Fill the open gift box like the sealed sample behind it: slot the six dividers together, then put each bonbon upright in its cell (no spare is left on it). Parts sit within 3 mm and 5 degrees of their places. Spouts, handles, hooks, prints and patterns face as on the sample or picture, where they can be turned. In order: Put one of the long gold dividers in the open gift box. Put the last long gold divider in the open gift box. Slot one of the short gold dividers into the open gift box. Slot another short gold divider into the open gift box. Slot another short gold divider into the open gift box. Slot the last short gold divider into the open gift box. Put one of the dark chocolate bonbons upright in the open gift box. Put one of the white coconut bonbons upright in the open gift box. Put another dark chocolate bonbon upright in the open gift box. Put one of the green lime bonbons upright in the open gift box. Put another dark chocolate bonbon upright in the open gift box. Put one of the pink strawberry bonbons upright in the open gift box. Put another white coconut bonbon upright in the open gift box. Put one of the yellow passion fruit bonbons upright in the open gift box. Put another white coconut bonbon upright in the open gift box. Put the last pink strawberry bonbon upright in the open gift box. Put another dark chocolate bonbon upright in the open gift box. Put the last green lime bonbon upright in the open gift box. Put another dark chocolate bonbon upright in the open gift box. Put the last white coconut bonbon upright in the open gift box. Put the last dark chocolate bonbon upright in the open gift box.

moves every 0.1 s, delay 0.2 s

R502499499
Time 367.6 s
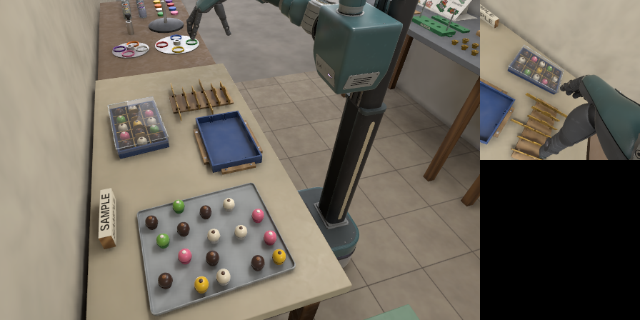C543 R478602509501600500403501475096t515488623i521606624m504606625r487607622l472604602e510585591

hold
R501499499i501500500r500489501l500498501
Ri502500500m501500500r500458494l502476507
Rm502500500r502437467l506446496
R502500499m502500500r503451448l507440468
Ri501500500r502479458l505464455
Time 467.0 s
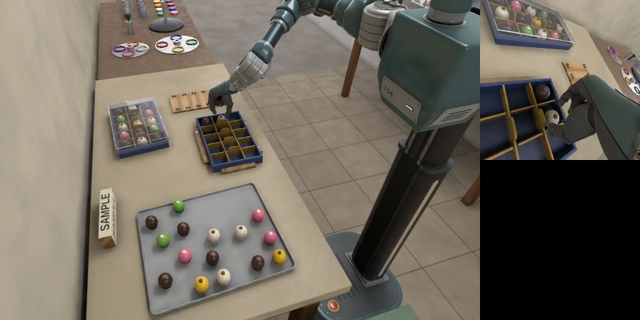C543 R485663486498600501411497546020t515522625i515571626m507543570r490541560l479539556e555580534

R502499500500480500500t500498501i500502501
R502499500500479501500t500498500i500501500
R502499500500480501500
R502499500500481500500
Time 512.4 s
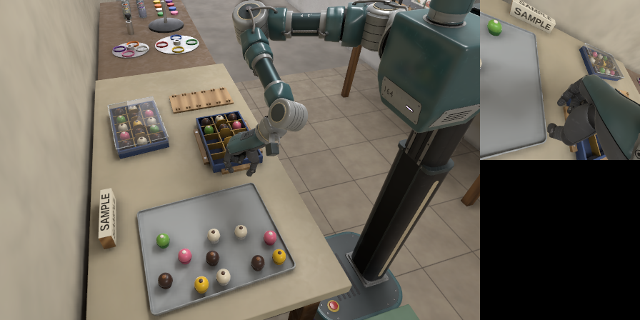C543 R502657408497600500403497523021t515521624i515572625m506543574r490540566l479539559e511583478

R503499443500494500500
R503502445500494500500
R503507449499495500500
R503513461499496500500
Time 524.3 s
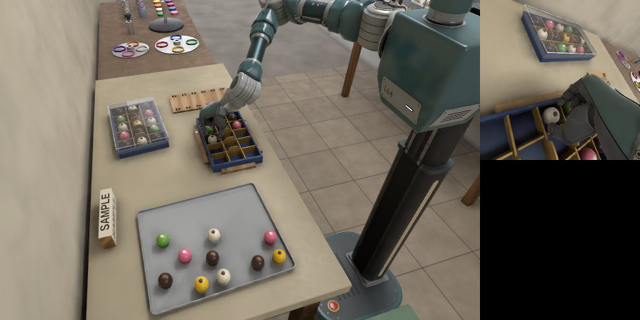C543 R480664459498600501412497547020t515523624i515572626m506543573r490542563l479539559e532582516

R520487456501485500500
R523496450500483500500r500499501
R524500448500482500500
R524500448500482500500
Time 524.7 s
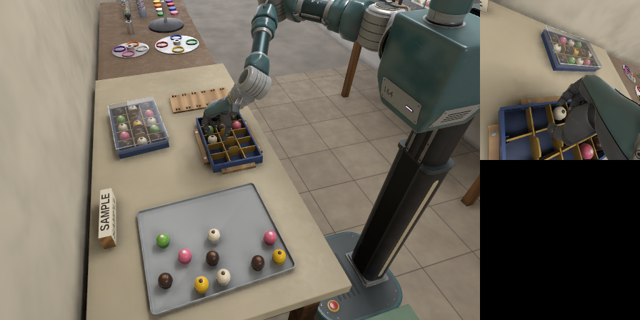C543 R485657445497600501405497532021t515522624i515572626m506543574r490541565l478539559e529579513

R524499448500482500500e480501470
R524499448500482500500e481501468
R524499448500482500500e482501467
R524500448499482500500e483502464
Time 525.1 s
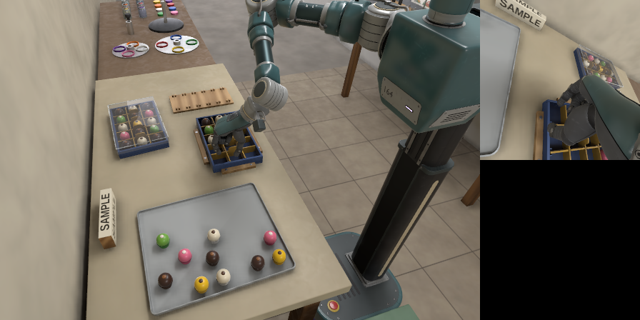C543 R494657424497600501400497508021t515522624i515572626m506543574r490540566l478539559e521580502

R523501449499482500500
R523499449500482500500
R523497448500482500500
R524500448500482500500
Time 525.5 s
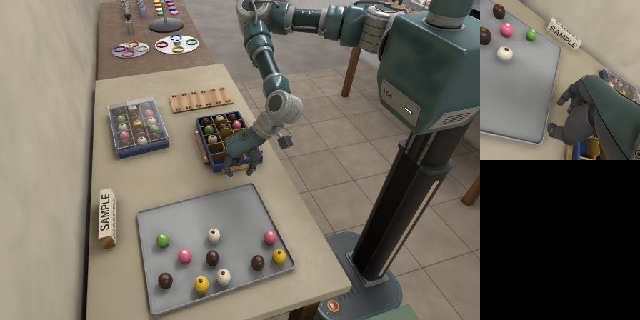C543 R503657404497600500402497482021t515522624i515572626m506543574r490540566l478539559e513581487

R524500449500482500500
R524499449499482500500
R524499449499482500500
R524500449500482500500
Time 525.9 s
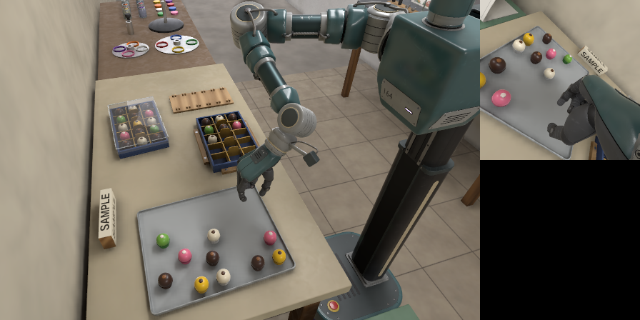C543 R512657383498600500409498458021t515522624i515572626m506543574r490540566l478539559e509582470

R524500448500482500500
R522502450500483500500
R521507455499484500500
R516513467499488500500
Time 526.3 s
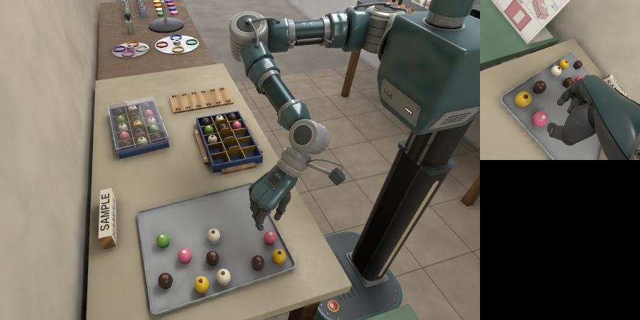C543 R521657362498600499422498437021t515522624i515572626m506543574r490540566l478539559e508582453

R509517482
R503515494500498500500
R501508499
hold
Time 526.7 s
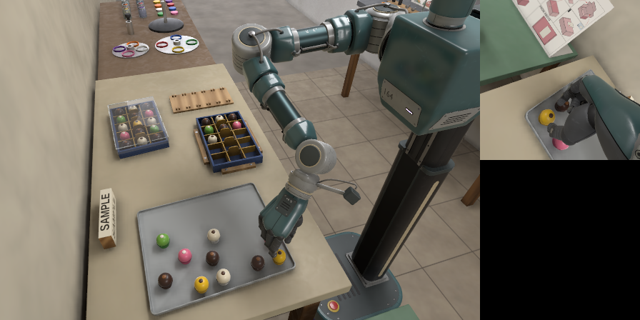C543 R526662351498600499431498427021t515522624i515572626m506543574r490540566l478539559e510586441

hold
R501508499499500500500
R501516499t500502500i500496500
R501517499t500504500i500494500
R501509499t500504500i500494500
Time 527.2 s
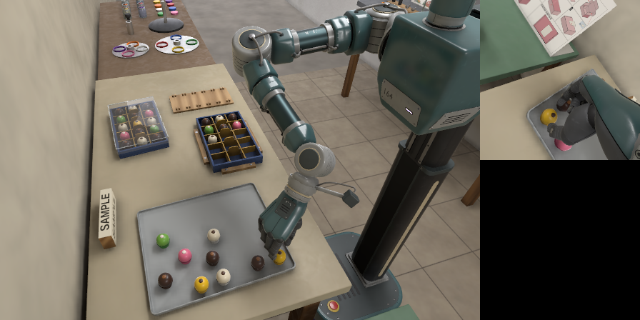C543 R526664350498600498432497427021t515522624i515572626m506543574r490540566l478539559e510588441

Rt500504500i500494500
Rt499500500i500498499
R501501500t500504499i501494498m500500499r500500499l501500499
R501501500t501506499i501492498m500500497r500500497l501500497
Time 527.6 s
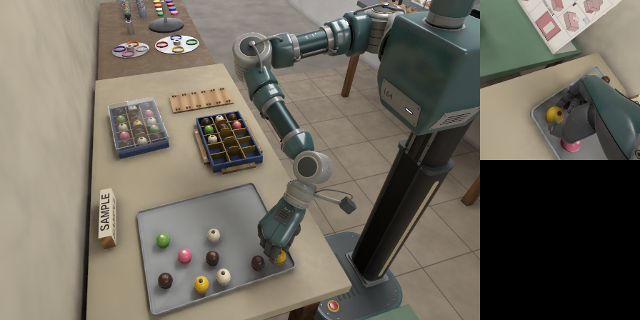C543 R525669350498600498432497427015t515525624i515567626m506543574r490540566l478539559e511591440

Rt501507499
R501495500m500500497r500500497l501500497
R501487500m500500497r500500497
R500473502500501501500t501508498i501493498m500500497l500500498
